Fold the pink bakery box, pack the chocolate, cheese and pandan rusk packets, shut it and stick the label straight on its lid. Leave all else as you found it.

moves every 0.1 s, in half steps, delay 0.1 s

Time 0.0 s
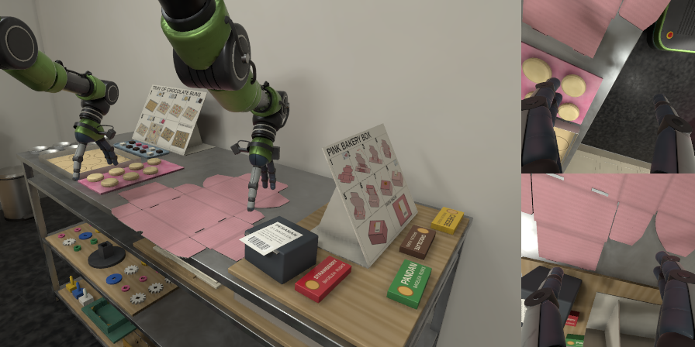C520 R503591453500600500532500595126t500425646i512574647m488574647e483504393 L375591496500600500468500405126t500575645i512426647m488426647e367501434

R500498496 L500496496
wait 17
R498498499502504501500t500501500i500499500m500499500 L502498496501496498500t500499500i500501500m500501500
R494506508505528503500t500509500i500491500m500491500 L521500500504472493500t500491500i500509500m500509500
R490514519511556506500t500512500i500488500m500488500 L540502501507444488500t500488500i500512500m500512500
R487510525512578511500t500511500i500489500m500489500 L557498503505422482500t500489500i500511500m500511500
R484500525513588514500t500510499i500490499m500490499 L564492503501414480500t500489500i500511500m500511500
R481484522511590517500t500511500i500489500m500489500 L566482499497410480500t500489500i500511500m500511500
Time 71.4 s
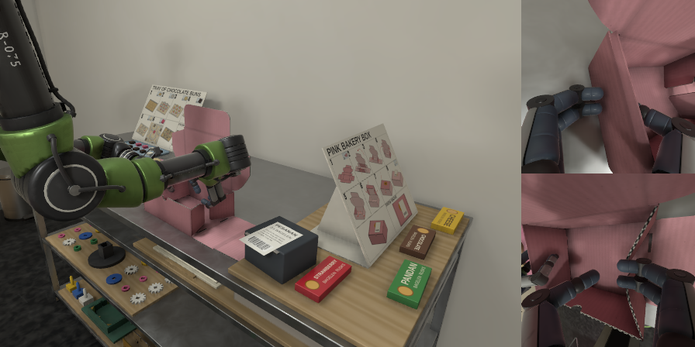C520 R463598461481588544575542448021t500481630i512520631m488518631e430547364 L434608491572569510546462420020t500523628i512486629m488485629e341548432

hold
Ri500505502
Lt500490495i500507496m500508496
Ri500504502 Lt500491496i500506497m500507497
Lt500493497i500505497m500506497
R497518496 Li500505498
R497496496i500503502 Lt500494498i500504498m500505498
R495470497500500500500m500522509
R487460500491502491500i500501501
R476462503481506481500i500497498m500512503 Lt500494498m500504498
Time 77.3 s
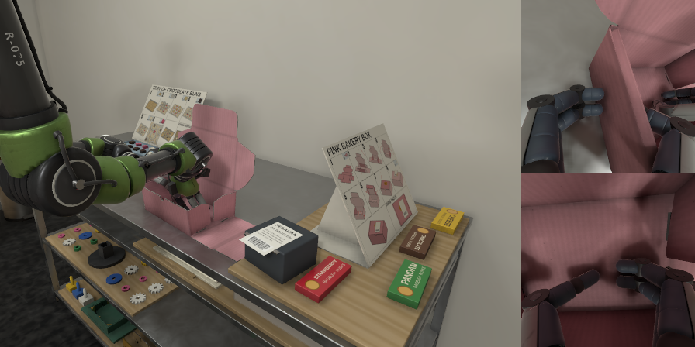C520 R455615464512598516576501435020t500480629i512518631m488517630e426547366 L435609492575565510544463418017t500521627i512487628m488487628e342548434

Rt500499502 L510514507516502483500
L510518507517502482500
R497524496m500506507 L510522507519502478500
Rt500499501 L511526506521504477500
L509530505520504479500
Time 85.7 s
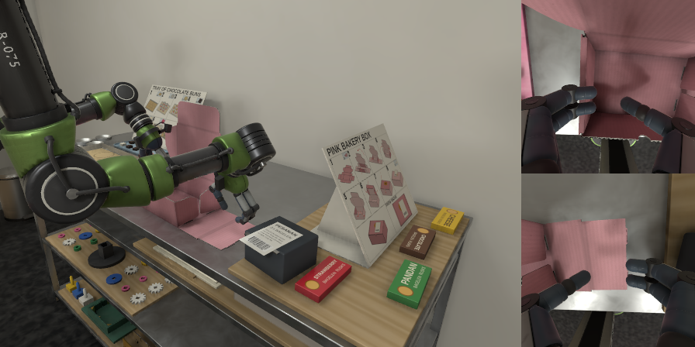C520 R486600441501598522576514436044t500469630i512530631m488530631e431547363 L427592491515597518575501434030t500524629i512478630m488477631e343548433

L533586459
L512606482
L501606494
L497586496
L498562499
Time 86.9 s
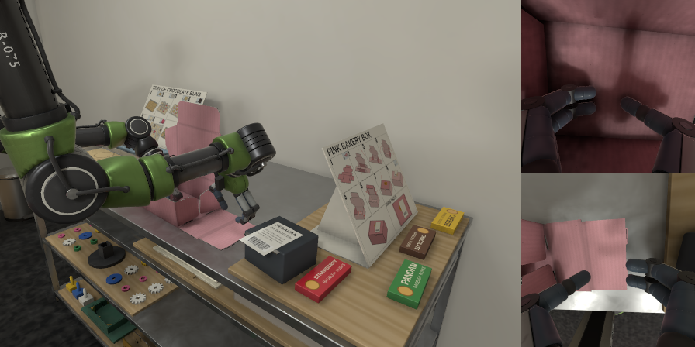C520 R486600441501598522576514436044t500469630i512530631m488530631e431547363 L434615484514598515575500434030t500524629i512477630m488477629e345548434

L496516498
L496518498
L496520498m500499503
Lt500500502
Lm500499503
Lt500499500i500502499m500501501
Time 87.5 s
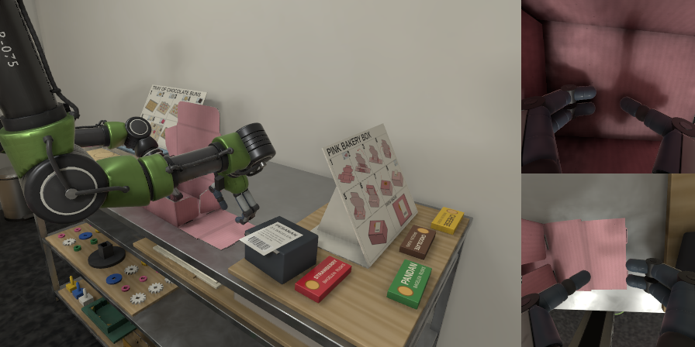C520 R486600440501597522576514436044t500469630i512530631m488530631e431547363 L434615484514598515575500434030t500523628i512477630m488476629e346548434

Lt500496499i500503499m500503501
Li500504499
Lt500495499m500504501
hold
R500512500 L496518498t500499501m500502502
R505540498500498500500 L496518498t500501502i500499500m500501503
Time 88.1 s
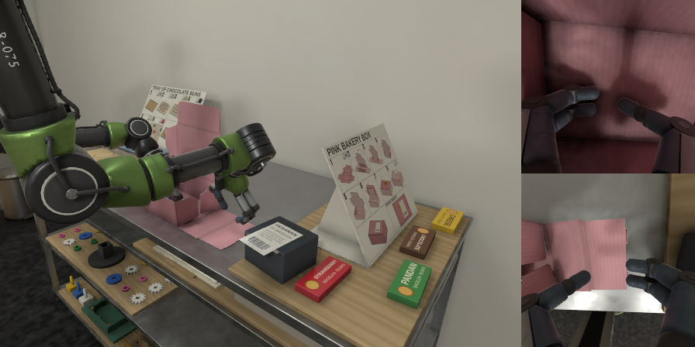C520 R486600441501598522576514436044t500469630i512530631m488530631e431547363 L434616484514598515575500434023t500519626i512481629m488478627e346548434

R507560499 L496520498t500502502
R510568498500498500500 Lt500503503i500498501m500500504
R507560499500498500500 Li500498501
R504550500 Lt500504503m500499504
R500534500
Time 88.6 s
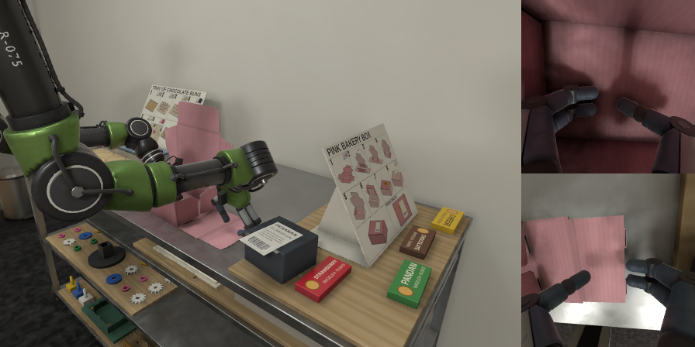C520 R487610440501598522576514437044t500469630i512530631m488530631e433547365 L434616484514598515575500434023t500519626i512479630m488478627e346548435

R500518500 Li500499500
R499506502
R494502506
R491502509
R488502509 Lt500504503
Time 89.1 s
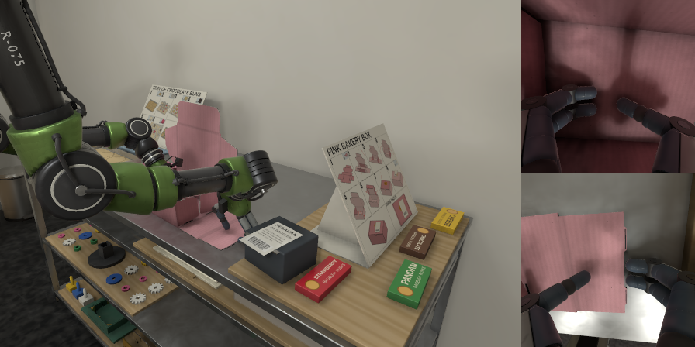C520 R487614440501598522577514437044t500469630i512530631m488530630e434547365 L434616484514598515575500434024t500519626i512478630m488479627e346548435

R491502509
hold
R495500504m500498501
R496498503m500497501
R496496503m500496501
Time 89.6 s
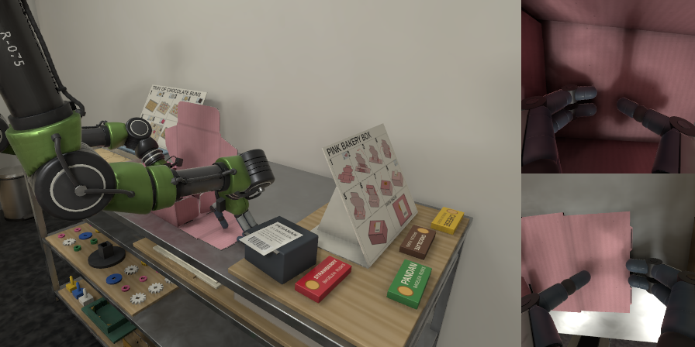C520 R486614442501598522577513437046t500469630i512530631m488533630e433547365 L434616484514598516575500434024t500519626i512478630m488479627e346548435

R498492504m500495501
R498488504m500494500
R495482504m500493499
R494474506
R491466509m500492498
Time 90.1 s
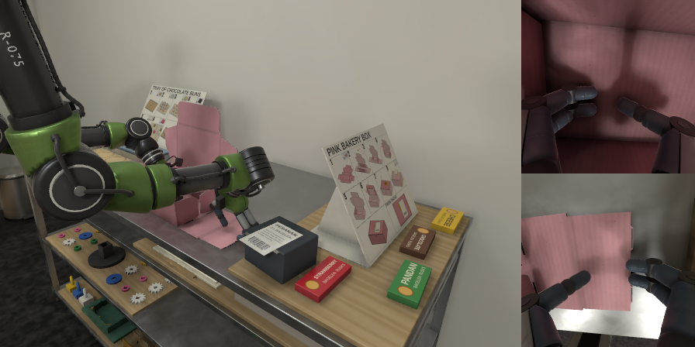C520 R486612442501598522577513437046t500469630i512530631m488534632e433547365 L434616484514598515575500434024t500519626i512478630m488479627e346548435

R487460511m500491497
R483458514m500490497
R485464515m500488496
R487478511m500487496
Rm500486496
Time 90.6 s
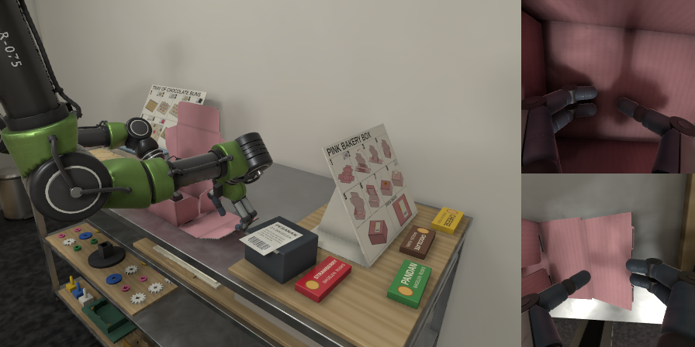C520 R484605443501598522577513437047t500469630i512530631m488535632e432547364 L434616484514598516575500434024t500519626i512478630m488478627e346548435

Rm500486496
Rm500486496
Rm500485496
Rm500485496
Rm500485496
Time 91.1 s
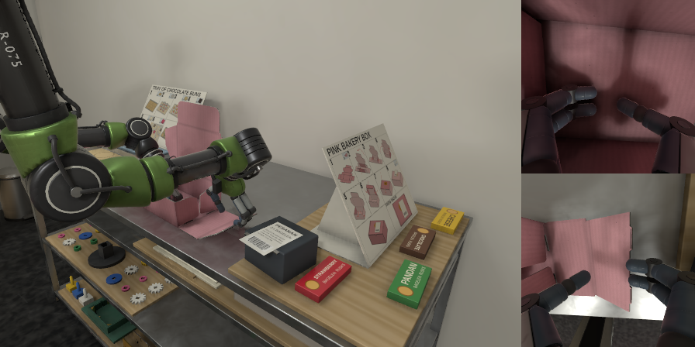C520 R484604444501598522577513437046t500469630i512530631m488533631e432547364 L434616484513598516575500434024t500519626i512478630m488478627e346548435

R493500505
R487490511m500485496
R478478520
R467470528
R461470531
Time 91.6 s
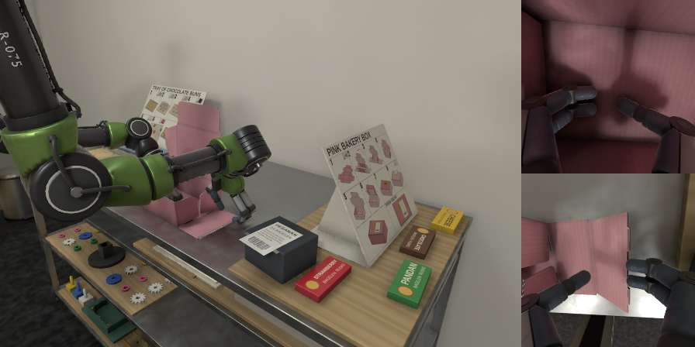C520 R483602444501598522577513437044t500469630i512530631m488530629e432547364 L434616484513598516575500434024t500519626i512478630m488478627e346548435

R456476535m500489499
R457482534m500494501 L496522498
R468490526m500498503
R483494516m500506504
Rm500510503
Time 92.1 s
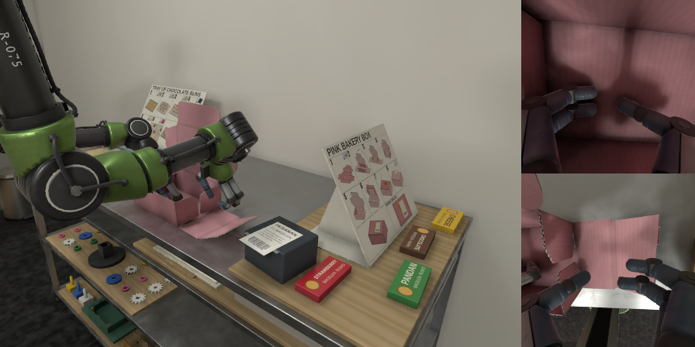C520 R475596451501598522577513437038t500469630i512530631m488518627e430547365 L434616484514598515575500434024t500520626i512478630m488479627e346548435

Rm500510502 Lt500503503
R499500502
hold
hold
hold
R502500501
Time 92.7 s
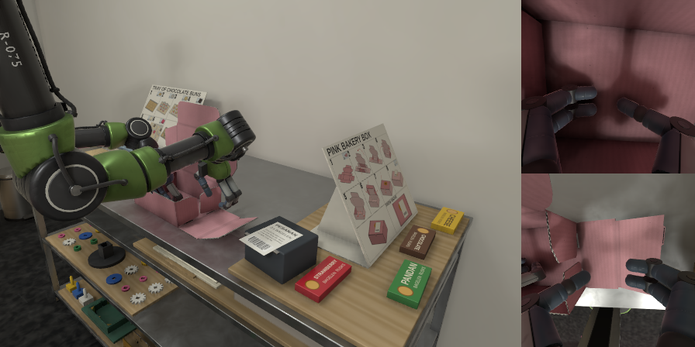C520 R475596451501598522577514437044t500469630i512530631m488529631e430547365 L434616484514598515575500434024t500519626i512478630m488479627e346548435

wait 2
R526502482
R550506461
R567518447500502500500
R565530446
R550546458
